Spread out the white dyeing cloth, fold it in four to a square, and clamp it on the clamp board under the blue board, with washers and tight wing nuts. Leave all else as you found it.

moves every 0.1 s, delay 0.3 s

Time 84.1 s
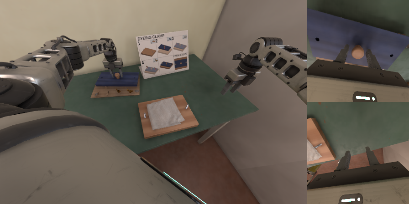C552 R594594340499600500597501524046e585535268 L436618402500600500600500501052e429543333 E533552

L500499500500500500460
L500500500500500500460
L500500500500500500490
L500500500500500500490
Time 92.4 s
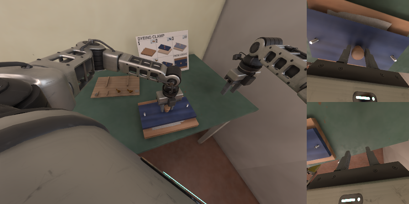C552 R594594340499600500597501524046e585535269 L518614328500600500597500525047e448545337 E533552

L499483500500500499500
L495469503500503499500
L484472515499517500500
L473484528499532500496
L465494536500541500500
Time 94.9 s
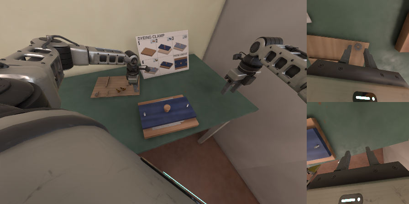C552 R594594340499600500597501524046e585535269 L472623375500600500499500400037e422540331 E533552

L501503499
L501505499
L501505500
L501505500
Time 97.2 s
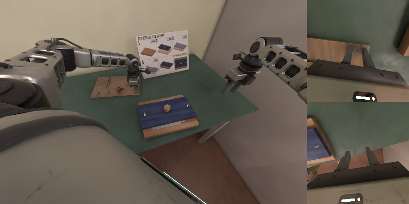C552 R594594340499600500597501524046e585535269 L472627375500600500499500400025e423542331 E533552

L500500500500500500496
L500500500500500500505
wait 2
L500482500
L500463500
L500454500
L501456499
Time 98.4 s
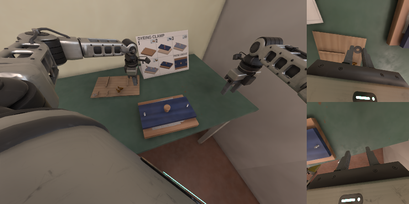C552 R594594340499600500597501524046e585535269 L473605374500600500499500400025e419535329 E533552

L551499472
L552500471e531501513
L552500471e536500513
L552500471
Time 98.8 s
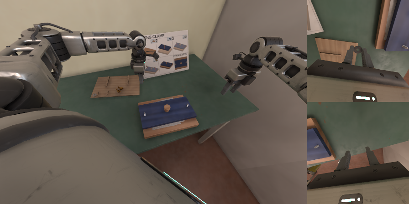C552 R594594340499600500597501524046e585535269 L491599364500600500499500400025e425534333 E533552

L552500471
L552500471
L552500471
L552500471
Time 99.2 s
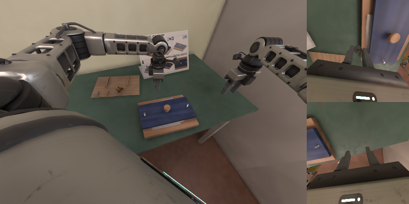C552 R594594340500600500597501524046e585535269 L511599353500600500499500400025e442535338 E533552

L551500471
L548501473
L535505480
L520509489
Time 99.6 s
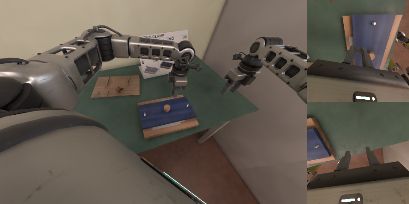C552 R594594340499600500597501524046e585535269 L534599340499600500500500400025e462537338 E533552

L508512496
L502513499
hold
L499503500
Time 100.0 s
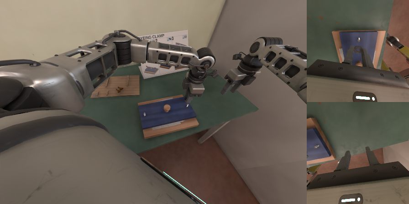C552 R594594340499600500597501524046e585535269 L544603334500600500499500400025e473540336 E533552

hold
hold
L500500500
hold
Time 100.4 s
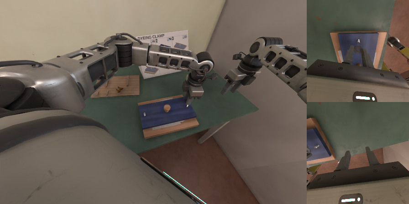C552 R594594340499600500597501524046e585535269 L544605334500600500499500400025e473541336 E533552

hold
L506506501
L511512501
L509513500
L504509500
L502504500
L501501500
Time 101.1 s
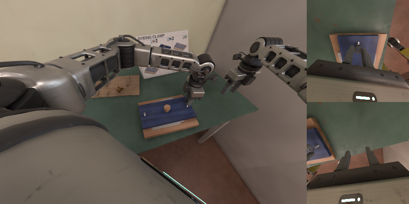C552 R594594340499600500597501524046e585535269 L547608334500600500500500400025e476543334 E533552

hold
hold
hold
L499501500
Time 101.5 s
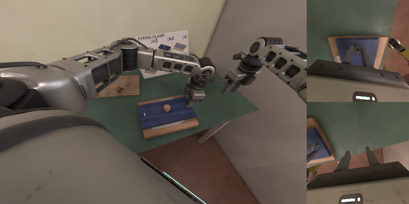C552 R594594340499600500597501524046e585535269 L548610334500600500499500400025e477543334 E533552

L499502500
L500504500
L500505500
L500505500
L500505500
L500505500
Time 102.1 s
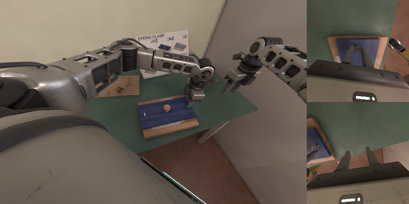C552 R594594340499600500597501524046e585535269 L548611334500600500499500400025e477544334 E533552

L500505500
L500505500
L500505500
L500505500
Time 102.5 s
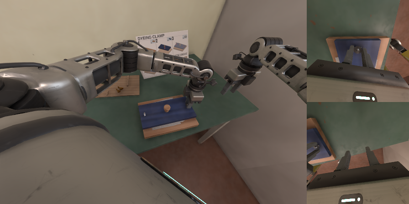C552 R594594340499600500597501524046e585535269 L547614335500600500500500400025e477545334 E533552

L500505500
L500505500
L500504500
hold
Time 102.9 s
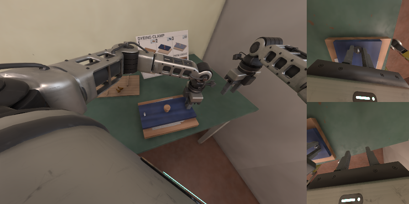C552 R594594340499600500597501524046e585535269 L547616334500600500499500400025e477546333 E533552

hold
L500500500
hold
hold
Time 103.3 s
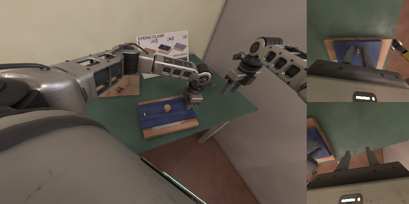C552 R594594340499600500597501524046e585535269 L548616335500600500500500400025e477546333 E533552

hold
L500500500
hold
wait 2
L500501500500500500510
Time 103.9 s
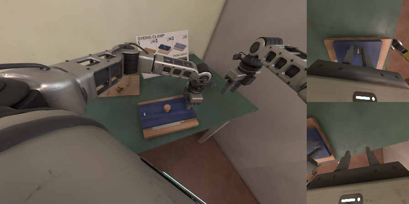C552 R594594340499600500597501524046e585535269 L548616334500600500499500400025e477546333 E533552

hold
hold
hold
L500500500
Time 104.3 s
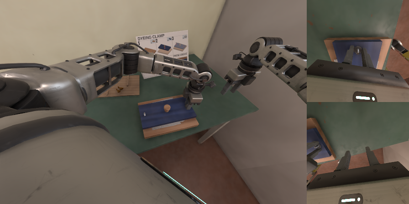C552 R594594340499600500597501524046e585535269 L548616335500600500499500400035e477546333 E533552

L500490500
L500473500
L490467502
L474474505500499498500
L458486509500499497500
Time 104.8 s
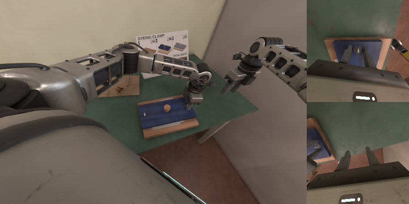C552 R594594340499600500597501524046e585535268 L547613334500600500499500400035e476544334 E533552

L446494512500499496500
L440498512500499495500
L439500512499499495500
L439500512499499496500
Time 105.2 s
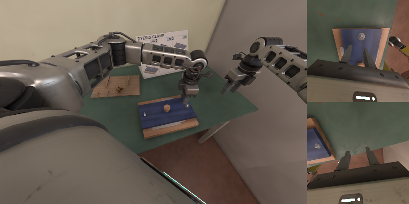C552 R594594340499600500597501524046e585535269 L531603338504600500501500400035e457540338 E533552

L438500512500499496500
L439500513500499495500
L439500513500498495500
L438500513500498496500
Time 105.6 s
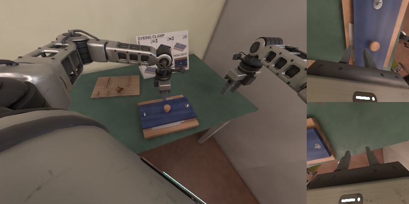C552 R594594340499600500597501524046e585535268 L504603343512599500502500400035e427538333 E533552

L438502512500499496500
L439504513500499495500
L440505513500498494500
L440507513500499493500
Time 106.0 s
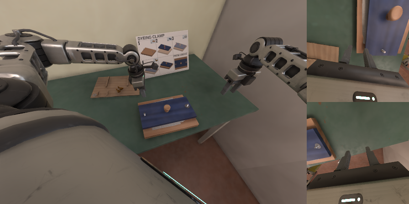C552 R594594340499600500597501524046e585535269 L481603348518598501504500400035e404533319 E533552

L440508513501499493500
L440509512501499493500e483491474
L440510512501499494500e488495479
L440509513501499493500e493497486
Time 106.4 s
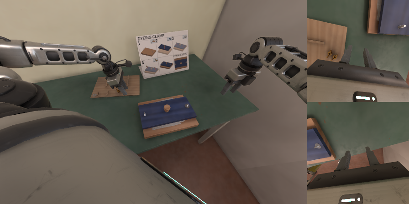C552 R594594340499600500597501524046e585535269 L452606354529596502506500400035e391526303 E533552

L440509512500499493500e496500493
L440510512500499493500
L441509513501500493500
L447511512501500494500
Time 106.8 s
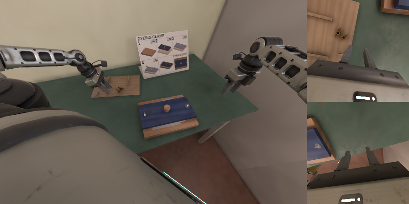C552 R594594340499600500597501524046e585535269 L429609359538593503508500400035e387525297 E533552

L458513510501499495500
L477518508501499497500
L498523505
L508520502
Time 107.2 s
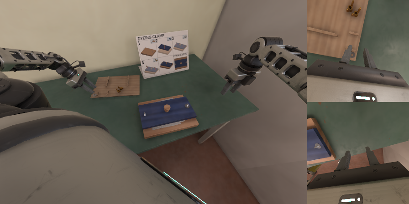C552 R594594340499600500597501524046e585535269 L405614364547588504509499400035e390528302 E533552

hold
L501502500
hold
hold
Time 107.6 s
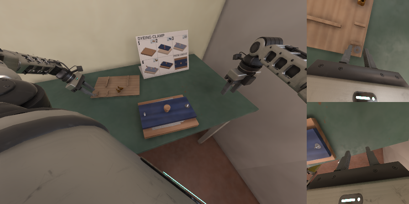C552 R594594340499600500597501524046e585535268 L403622365548587504510500400035e394531307 E533552

L500500500500501502500
L500501499499502509500
L500501499499503517500
L499501500499504522500
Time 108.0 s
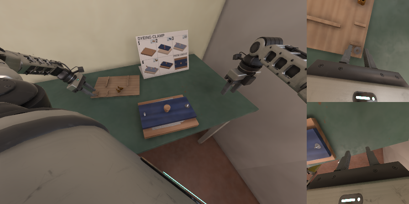C552 R594594340499600500597501524046e585535269 L403622365547588504509500400035e394531307 E533552

L498501501499505523500
L498500501499505523500
L498500501499504521500
L498500501500503514500
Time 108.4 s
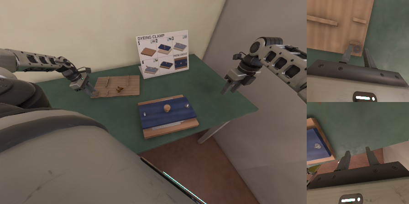C552 R594594340499600500597501524046e585535269 L403623365516599500503500400035e392529305 E533552

hold
hold
hold
hold
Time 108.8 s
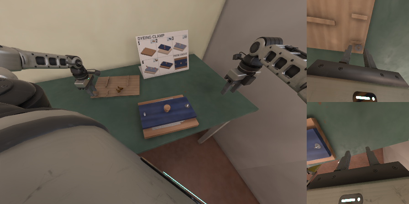C552 R594594340499600500597501524046e585535269 L402622366500600500499500400035e392529306 E533552

L499501499
L499503499
L499504499
L499504500
L498504500
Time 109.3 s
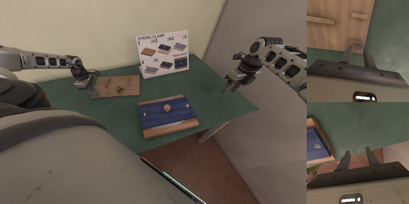C552 R594594340499600500597501524046e585535269 L402623365500600500499500400035e392529306 E533552

L499505500
L500505500
L501505500
L500505500
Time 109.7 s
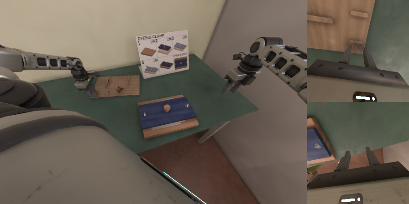C552 R594594340499600500597501524046e585535269 L402625365500600500499500400035e393529306 E533552

L500505500
L500503500
L500500500
hold
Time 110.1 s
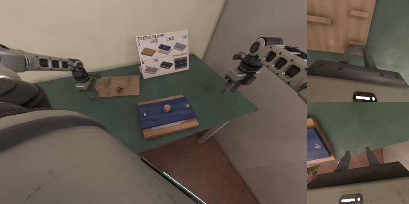C552 R594594340499600500597501524046e585535269 L402627365500600500499500400035e394530307 E533552

hold
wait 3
L500500500500500500496
hold
L500500500500500500496
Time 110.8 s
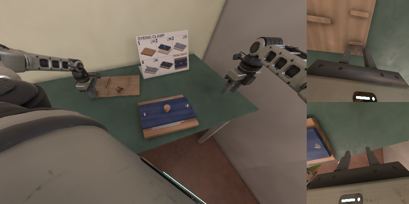C552 R594594340499600500597501524046e585535269 L402627365500600500499500400035e394530307 E533552

hold
L500500500500500500496
hold
L500500500500499500496
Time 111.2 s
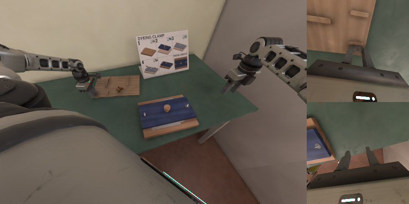C552 R594594340499600500597501524046e585535269 L402627365500600500499500400024e394530307 E533552

hold
L500500500500500500496
hold
hold
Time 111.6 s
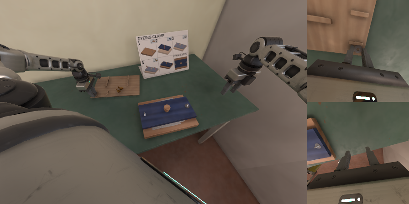C552 R594594340499600500597501524046e585535269 L402627365500600500500500400024e394530307 E533552

L500482500
L500463500
L500455500
L501456499
L505460498
L511466494
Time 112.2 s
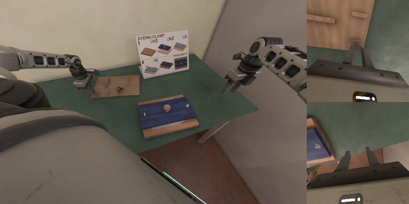C552 R594594340499600500597501524046e585535269 L402614365500600500500500400024e390527302 E533552

L527479485
L542492478
L550499474e498500496
L553500472e499503499
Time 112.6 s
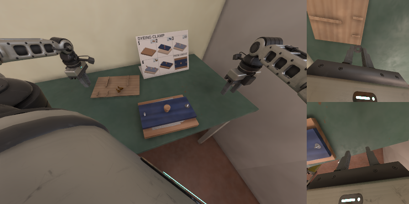C552 R594594340499600500597501524046e585535269 L408600362500600500500500400024e387524296 E533552

L553500472
L553500472
L553501472
L552501472
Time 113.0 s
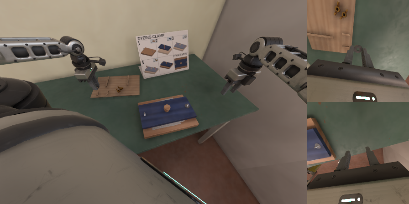C552 R594594340499600500597501524046e585535269 L427599352499600500500500400024e387525296 E533552

L552500471
L553500472
L553500472
L552500472
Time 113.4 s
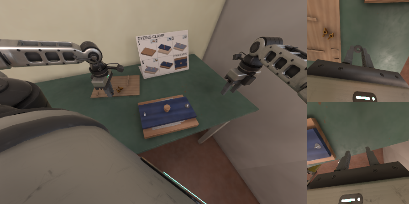C552 R594594340500600500597501524046e585535269 L453599338500600500499500400024e392527304 E533552

L551500472e537514537
L548501474e540512535
L535504482e533509525
L520509489
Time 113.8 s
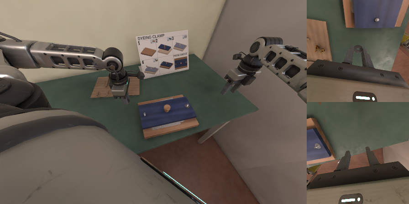C552 R594594340500600500597501524046e585535269 L475600326500600500499500400024e405533320 E533552

L508513495
L502513499500500500505
L500508500
hold
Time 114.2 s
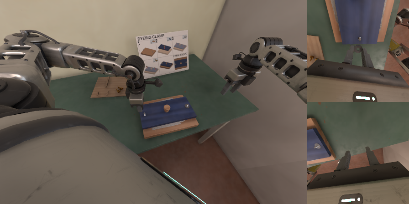C552 R594594340499600500597501524046e585535269 L486602320500600500500500400024e415537327 E533552

hold
hold
hold
L505506501
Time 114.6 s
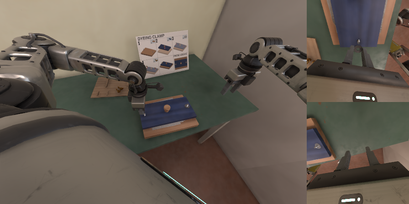C552 R594594340499600500597501524046e585535269 L486605320500600500500500400024e415538327 E533552

L509512501
L507513500
L503509500
L501504500500500499500
hold
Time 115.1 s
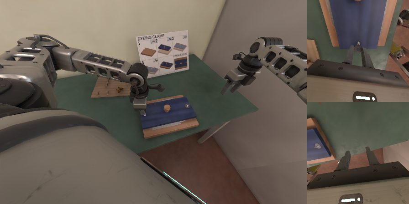C552 R594594340499600500597501524046e585535269 L488608320499600500499500400024e418540328 E533552

hold
hold
L500500500
L500501500
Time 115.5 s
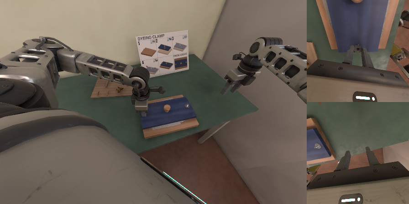C552 R594594340499600500597501524046e585535269 L489610320500600500499500400024e418540328 E533552

L500503500
L500505499
L500505499
L500505500
L500505500
L500505500
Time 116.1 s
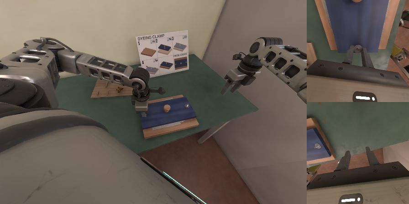C552 R594594340499600500597501524046e585535269 L489612320500600500499500400024e419541328 E533552

L500505500
L500505500
L500505500
L500505500
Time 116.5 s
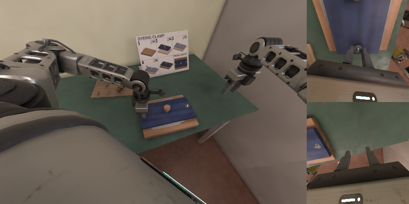C552 R594594340499600500597501524046e585535269 L489614320500600500499500400023e419542328 E533552

L500505500
L500505500
L500504500
L500500500
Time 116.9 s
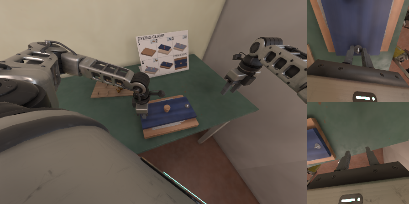C552 R594594340499600500597501524046e585535269 L489616320500600500499500400024e419543328 E533552

hold
hold
hold
hold
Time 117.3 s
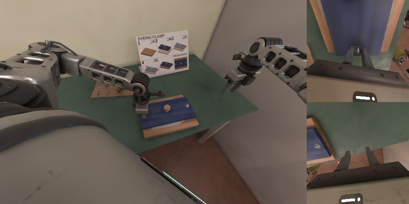C552 R594594340499600500597501524046e585535269 L489616320500600500499500400023e419543328 E533552

hold
L500501500500500500511
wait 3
L500496500
L499480500
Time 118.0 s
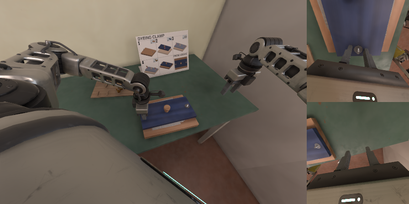C552 R594594340499600500597501524046e585535269 L489616320500600500499500400034e419543328 E533552

L497465503500498500503
L487469514500492500500
L476481527500485501504
L466492538499480501500
L461497544500477500503
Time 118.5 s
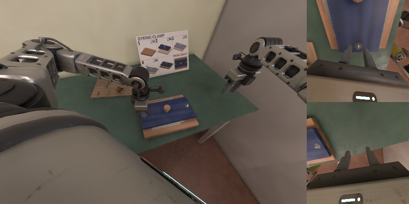C552 R594594340499600500597501524046e585535269 L488606321501600500502500400037e415538327 E533552

L458500546500475500500
L459500546500474500504
L459501546500475500500
L459501546501475500503
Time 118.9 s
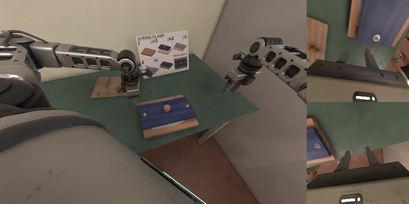C552 R594594340499600500597501524046e585535269 L470603341500600500537500407043e403533318 E533552

L458500546501475501500
L460501544500476501500
L466506538500479500500
L474513529501484500500
